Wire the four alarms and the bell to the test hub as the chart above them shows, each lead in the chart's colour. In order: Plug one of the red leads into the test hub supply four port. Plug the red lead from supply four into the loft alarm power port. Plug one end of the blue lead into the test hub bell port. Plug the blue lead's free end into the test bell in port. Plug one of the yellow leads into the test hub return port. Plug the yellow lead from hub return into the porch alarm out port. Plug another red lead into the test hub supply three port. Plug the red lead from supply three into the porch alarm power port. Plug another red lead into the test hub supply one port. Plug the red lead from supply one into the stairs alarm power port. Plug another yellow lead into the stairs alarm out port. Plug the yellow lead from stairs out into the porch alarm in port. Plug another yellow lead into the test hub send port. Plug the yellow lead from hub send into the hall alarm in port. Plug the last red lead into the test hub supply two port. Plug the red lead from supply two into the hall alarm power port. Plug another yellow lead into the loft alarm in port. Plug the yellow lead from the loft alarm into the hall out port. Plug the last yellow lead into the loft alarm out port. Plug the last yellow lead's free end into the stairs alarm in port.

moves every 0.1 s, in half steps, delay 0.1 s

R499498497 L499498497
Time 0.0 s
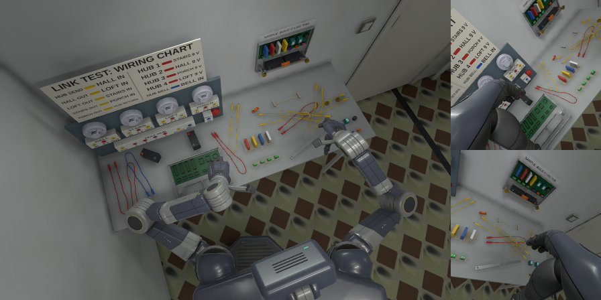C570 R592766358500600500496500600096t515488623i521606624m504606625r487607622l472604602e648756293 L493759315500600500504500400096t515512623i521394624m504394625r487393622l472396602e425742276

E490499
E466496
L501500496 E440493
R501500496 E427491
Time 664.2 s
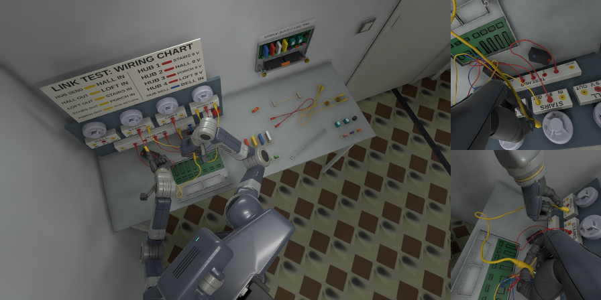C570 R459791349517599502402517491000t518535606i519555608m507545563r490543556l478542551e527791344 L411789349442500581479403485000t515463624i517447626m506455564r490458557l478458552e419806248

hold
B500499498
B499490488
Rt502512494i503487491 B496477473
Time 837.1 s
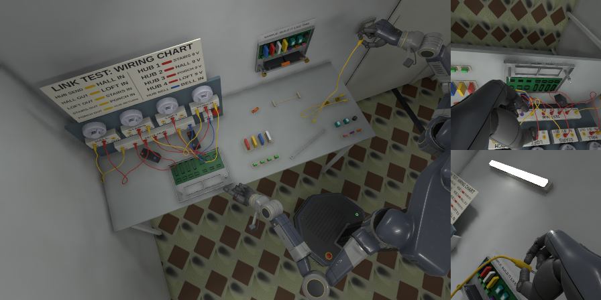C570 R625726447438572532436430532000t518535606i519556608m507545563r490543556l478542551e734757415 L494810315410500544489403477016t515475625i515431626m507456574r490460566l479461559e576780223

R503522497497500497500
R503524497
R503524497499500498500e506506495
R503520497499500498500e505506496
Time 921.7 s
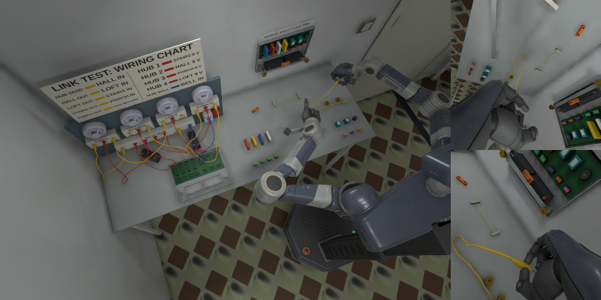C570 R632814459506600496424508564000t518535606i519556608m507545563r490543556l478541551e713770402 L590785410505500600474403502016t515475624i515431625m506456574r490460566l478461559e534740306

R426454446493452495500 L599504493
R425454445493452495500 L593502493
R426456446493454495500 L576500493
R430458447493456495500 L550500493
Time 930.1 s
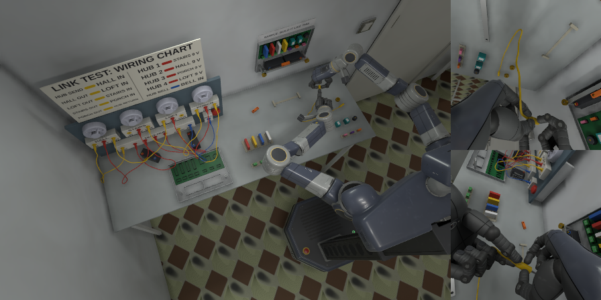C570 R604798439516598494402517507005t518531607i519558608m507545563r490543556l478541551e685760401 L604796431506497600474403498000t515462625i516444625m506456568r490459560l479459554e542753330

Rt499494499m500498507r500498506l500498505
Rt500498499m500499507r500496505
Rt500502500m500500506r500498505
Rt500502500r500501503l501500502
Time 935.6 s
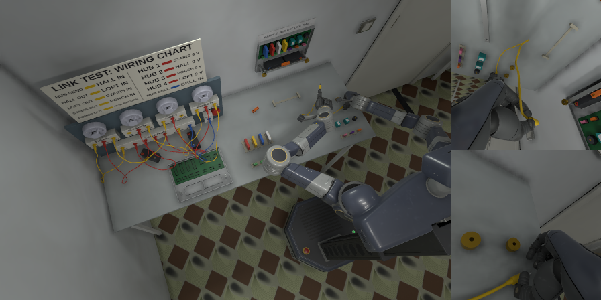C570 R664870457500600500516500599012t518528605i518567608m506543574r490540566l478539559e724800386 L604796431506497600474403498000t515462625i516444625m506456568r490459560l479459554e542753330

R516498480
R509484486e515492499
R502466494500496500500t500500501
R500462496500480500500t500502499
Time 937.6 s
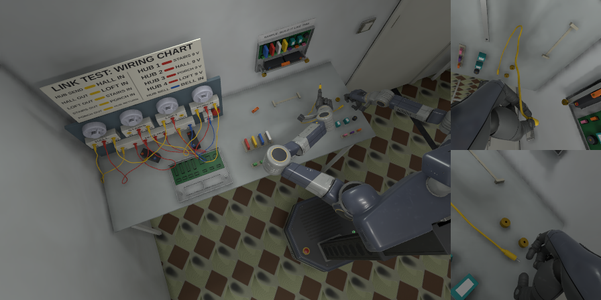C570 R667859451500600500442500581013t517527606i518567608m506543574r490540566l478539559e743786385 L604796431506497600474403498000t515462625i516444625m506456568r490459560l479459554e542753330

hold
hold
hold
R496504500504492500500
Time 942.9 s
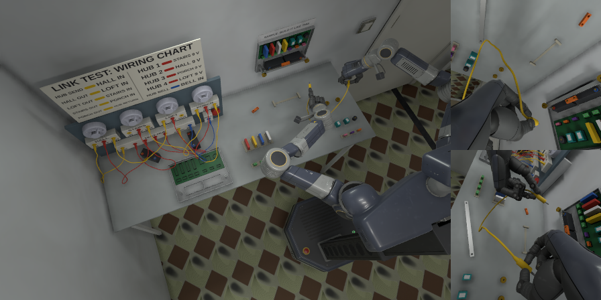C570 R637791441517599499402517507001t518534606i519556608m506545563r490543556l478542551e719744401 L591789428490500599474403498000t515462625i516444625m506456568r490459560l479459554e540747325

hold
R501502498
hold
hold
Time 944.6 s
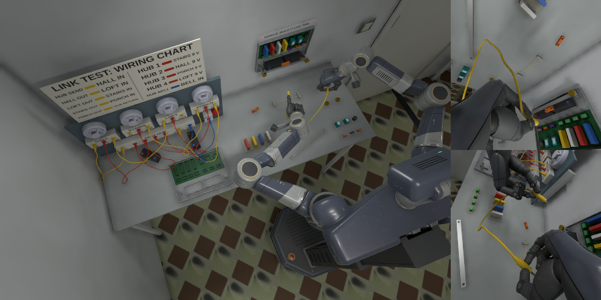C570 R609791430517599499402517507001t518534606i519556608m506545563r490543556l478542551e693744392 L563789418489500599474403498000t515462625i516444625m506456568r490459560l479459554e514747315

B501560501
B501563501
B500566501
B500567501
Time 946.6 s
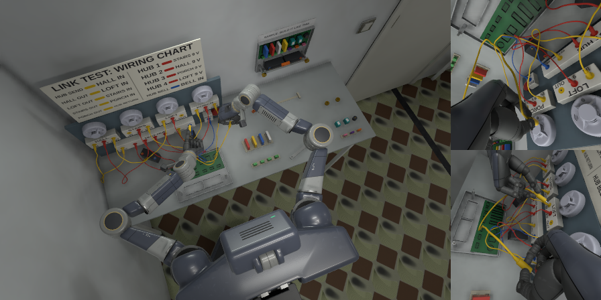C570 R497791387517598499402517505001t518534606i519556608m506545563r490543556l478542551e581744349 L452789374488500599474404497000t515462625i516444625m506456568r490459560l479459554e403747270

hold
hold
hold
hold
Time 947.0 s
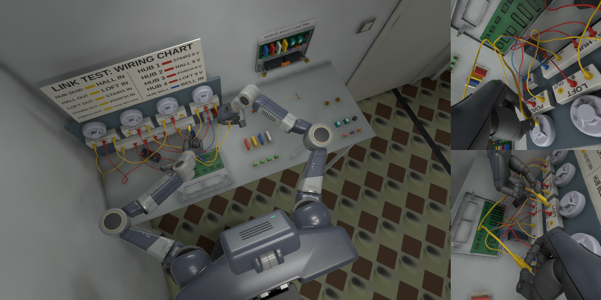C570 R497791387517599499402517505001t518534606i519556608m506545563r490543556l478542551e580744349 L452789374488500599474403497000t515462625i516444625m506456568r490459560l479459554e402747269

hold
hold
hold
hold
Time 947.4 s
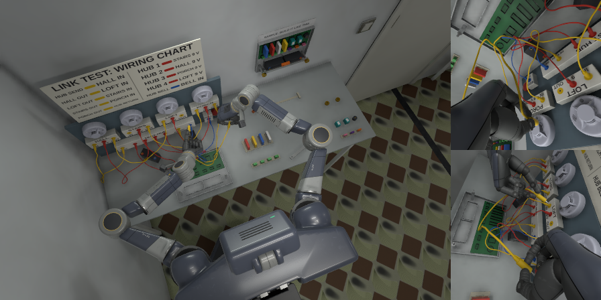C570 R497791387517599499402517505001t518534606i519556608m506545563r490543556l478542551e580744349 L451789374488500599474404497000t515462625i516444625m506456568r490459560l479459554e402747269

L503516499500494500500
L501536498500486500500
L501566498500474500500
L500588500500464500500
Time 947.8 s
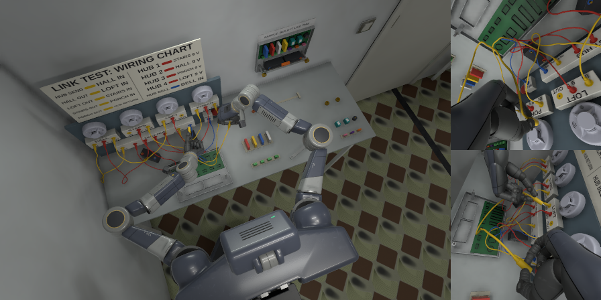C570 R497791387517599499402517505001t518534606i519556608m506545563r490543556l478542551e580744349 L451795374480500598474403495000t515462625i516444625m506456568r490459560l479459554e402751271

L498590510498466499500
L495576522498472499500
L487550538500482500500
L478526554500492500500t500493498i501507498
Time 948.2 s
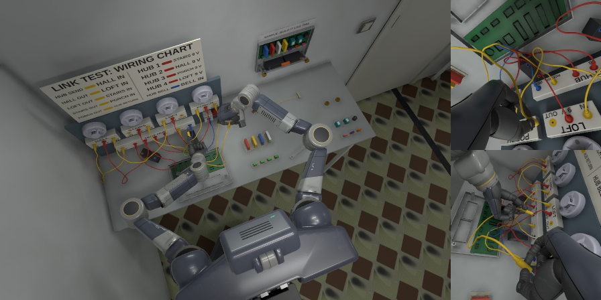C570 R497791387517599499402517505001t518534606i519556608m506545563r490543556l478542551e580744349 L449814379457501590476403490000t515462625i516444625m506456568r490459560l479459554e411769283

L475512561t500492498i501508498m500500499
L477508558t500491498i501509498m500500498r500499499
L483506543t501490497i501509497r500499498l500499499
L489502528i501510497m500499498l500499498
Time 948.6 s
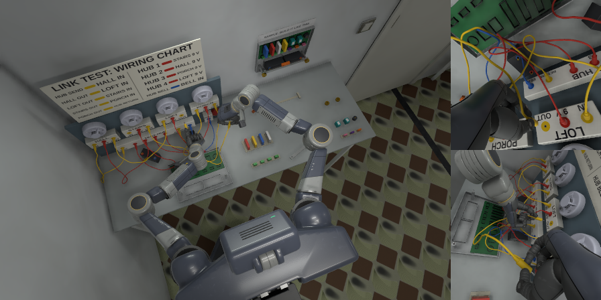C570 R497791387517599499402517505001t518534606i519556608m506545563r490543556l478542551e580744349 L444817391456501590476403490000t514461625i516444626m506456566r490459559l479459554e415769287

L496498511t501491497i501509497r500499498
Lt501494498i501506498r500499500
Lm500501501r500500501l501501501
L499498497m500501502r500501502l501501502
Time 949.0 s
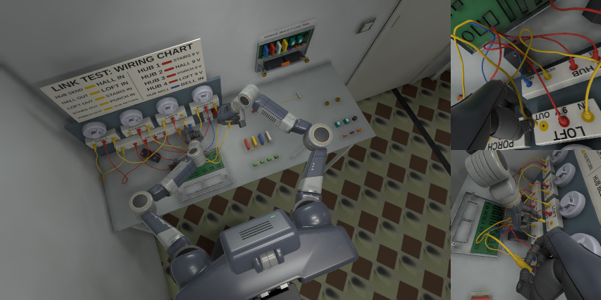C570 R497791387517599499402517505001t518534606i519556608m506545563r490543556l478542551e580744349 L443817394456502590476403490000t514461625i516444626m506455565r490458558l478459552e416769288

hold
hold
hold
L499498502500498500500
L497498507498498499500e510490513
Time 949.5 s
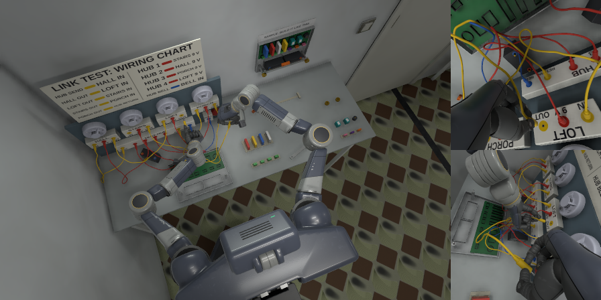C570 R497791387517599499402517505001t518534606i519556608m506545563r490543556l478542551e580744349 L443817394456502590476403490000t514461625i516444626m506456567r490459560l479460554e416769289

L493498512496496499500
L491498516494496500500
L494500515
L495498513498498499500
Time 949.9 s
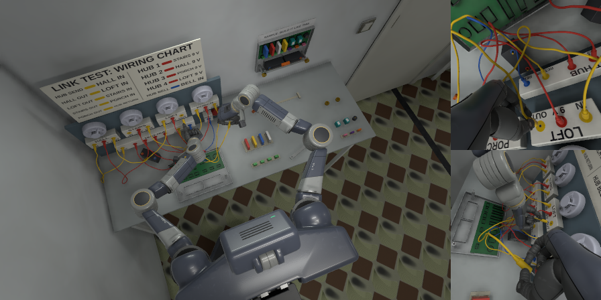C570 R497791387517599499402517505001t518534606i519556608m506545563r490543556l478542551e580744349 L441817397454505589476403493000t514461625i516444626m506456567r490459560l479460554e419767291

L496498509
L497496507
L496498505
L497498503
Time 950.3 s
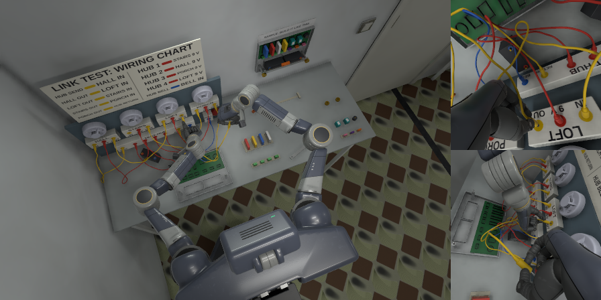C570 R497791387517599499402517505001t518534606i519556608m506545563r490543556l478542551e580744349 L440817400453506588475403493000t514461625i516444626m506456567r490459560l479460554e420767293

hold
hold
L497498501t501492498i501508498m500500501
L497498503t501491498
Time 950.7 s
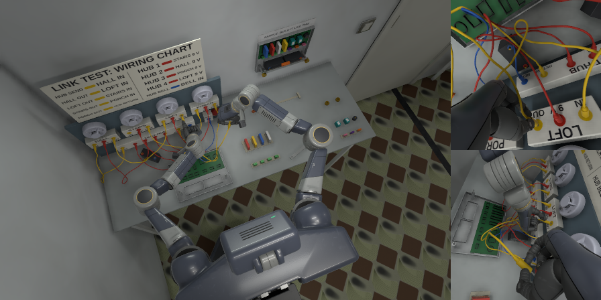C570 R497791387517599499402517505001t518534606i519556608m506545563r490543556l478542551e580744349 L440817400453506588475403493000t514461625i516444626m506456567r490459560l479460554e420767293

L496498505t501491497i501509497m500500499r500499499l500500499
L498498506t502490497i502511497m500500498r500499498
Lm500500497l500499498
Lm500499498r500499498
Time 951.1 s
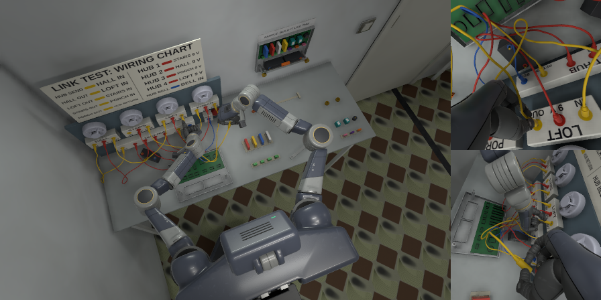C570 R497791387517599499402517505001t518534606i519556608m506545563r490543556l478542551e580744349 L440817401453506588475403493000t514461625i516444626m506456566r490458558l479459553e420767293

Lt501489497m500499498
hold
hold
Li501511496
Lt501494498i500506497m500501502r500501501l501500501
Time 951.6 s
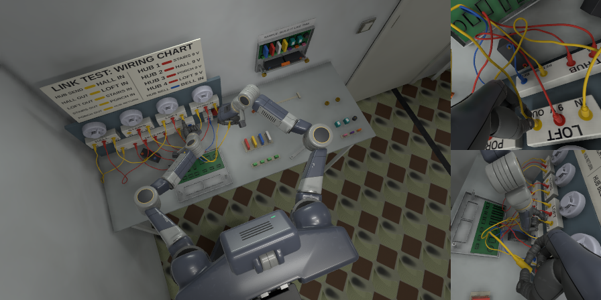C570 R497791387517599499402517505001t518534606i519556608m506545563r490543556l478542551e580744349 L440817401453506588475403493000t514461625i516444627m506455564r490457557l478459552e420767293

Lt501503499i500497499m500500506r500503504l501501504
Lt501510499i499492499m500501505r500502508l501502507
Lt501511499i499491499
Li499491500m500500502r500500504l500501504
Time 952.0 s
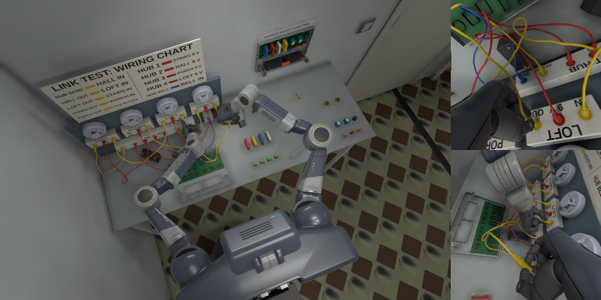C570 R497791387517599499402517505001t518534606i519556608m506545563r490543556l478542551e580744349 L439817401453506588475403493003t515466624i516440625m507456569r490460563l479460557e421767293

Lt500503500i499496500m500500502r500500502
Li500499500m500500502
Li500501500m500500502
Ri501495498 Lm500500502
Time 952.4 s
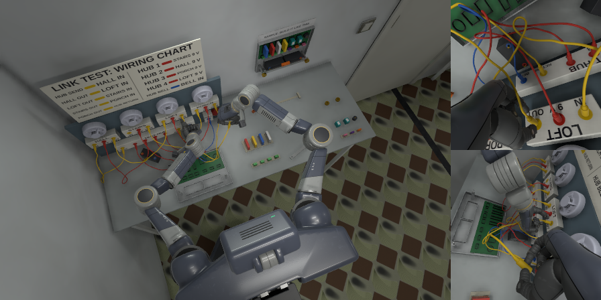C570 R497791387517599499402517505001t518534606i519556608m506545563r490543556l478542551e580744349 L440817401453506588475403493012t515471624i515434625m507456571r490460566l479461559e421767293

Lm500500502
hold
L503500497m500500502
L505498498
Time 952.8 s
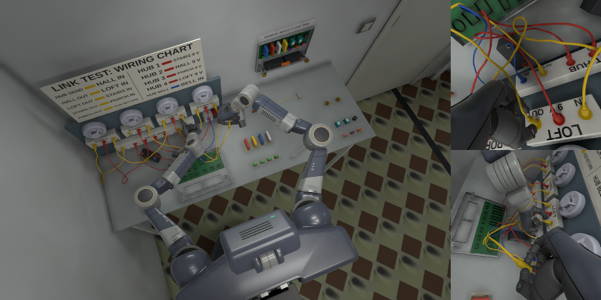C570 R497791387517599499402517505001t518535606i519556608m506545563r490543556l478542551e580744349 L440817401453506588475403493011t515471624i515435625m507456573r490460566l479461559e421767293

L505498498
hold
hold
hold
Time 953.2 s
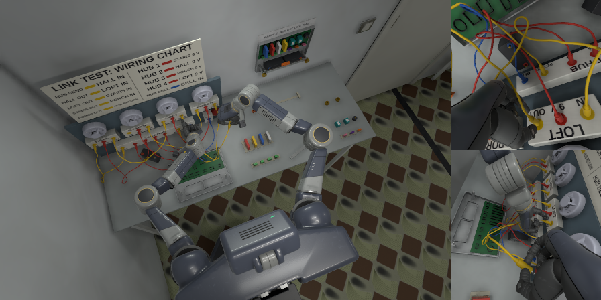C570 R497791387517599499402517505001t518535606i519556608m506545563r490543556l478542551e580744349 L440817401453506588475403493011t515471624i515435625m507456574r490460566l479461559e421767294

hold
hold
L500498496
hold
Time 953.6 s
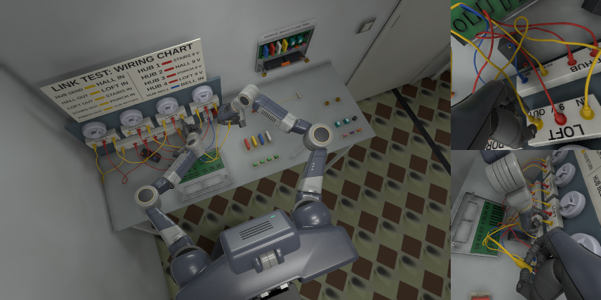C570 R497791387517599499402517505001t518535606i519556608m506545563r490543556l478542551e580744349 L440817401453506588475403493011t515471624i515435625m507456574r490460566l479461559e421767293

hold
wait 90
Rt500504498i501494497
hold
hold
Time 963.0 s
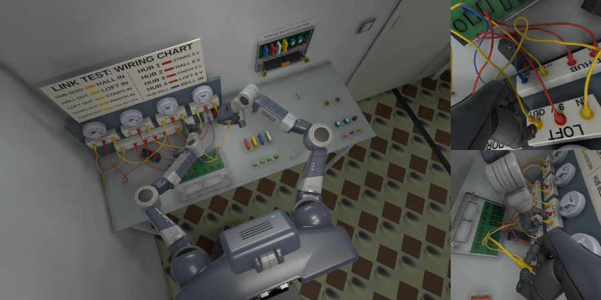C570 R497791387517599499402517505001t517535606i519556608m506545563r490543556l478542551e580744349 L440817401453506588475403493011t515471624i515435625m507456574r490460566l479461560e421767293

hold
Lt500499500i500501500
Lt500496500i500504500
L500500496
Lt500496500i500505500
Lt500497500i501505500
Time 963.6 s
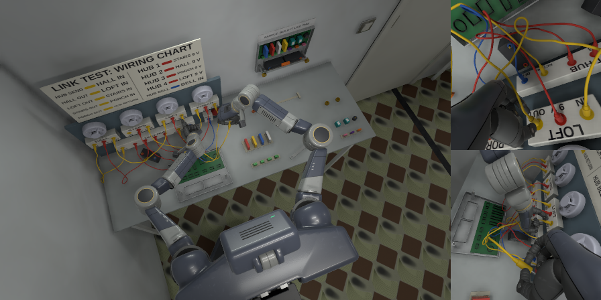C570 R497791387517599499402517505001t517535606i519556608m506545563r490543556l478542551e580744349 L440817401453506588475403493006t515468624i515438625m507456574r490460566l479461559e421767293

Lt500497500i501505500
Lt500497500i501505500
Lt500497500i501505500
Lt499496500i500505500
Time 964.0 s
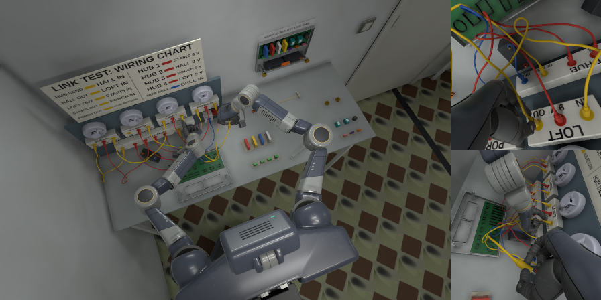C570 R497791387517599499402517505001t517535606i519556608m506545563r490543556l478542551e580744349 L440817401453506588475403493000t515464624i516444626m507456574r490460566l479461560e421767293

Lt499500500i500501500
Lt500495499i500506498m500500499r500500499l500500499
Lt501490497i502511496m500500497r500500497l500500497
Li502510497
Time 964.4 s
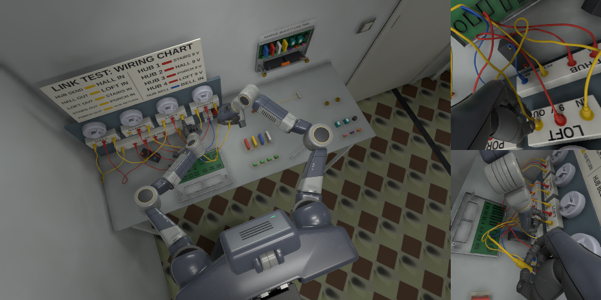C570 R497791387517599499402517505001t517535606i519556608m506545563r490543556l478542551e580744349 L440817401453506588475403493000t515464624i516446626m507456574r490460565l479461559e421767293

Lm500500497r500500497
Lm500500497r500500497l501499498
Lm500500497l501499498
Lm500500497r500500497l501499498
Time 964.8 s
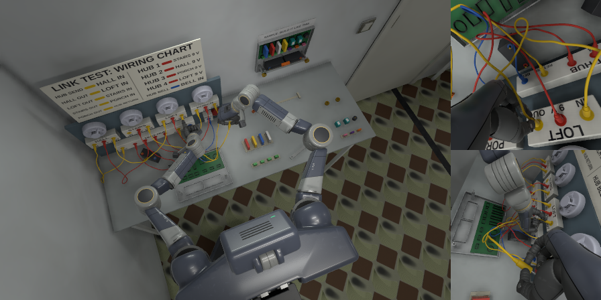C570 R497791387517599499402517505001t517535606i519556608m506545563r490543556l478542551e580744349 L440817401453506588475403493000t515463624i517446626m507456570r490460561l479460556e421767293

Lm500500497r500500497l500500498
hold
Lm500500497r500499498l500500498
hold
hold
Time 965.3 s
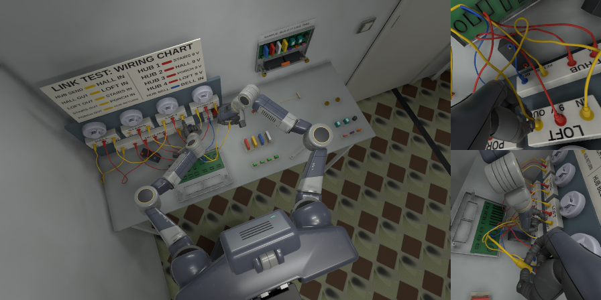C570 R497791387517599499402517505001t517535606i519556608m506545563r490543556l478542551e580744349 L440817401453506588475403493000t515463624i517446626m507456565r491459558l479460552e421767293

Lm500499498r499499499l500499499
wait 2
L497498501
L496498505
L496498509
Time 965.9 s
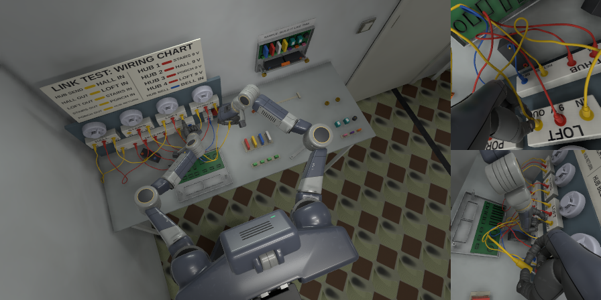C570 R497791387517599499402517505001t517535606i519556608m506545563r490543556l478542551e580744349 L440817401453506588475403493000t515463624i517446626m507455563r490458557l478459552e421767293

L492498514
L491498518
L488498519
L485498520
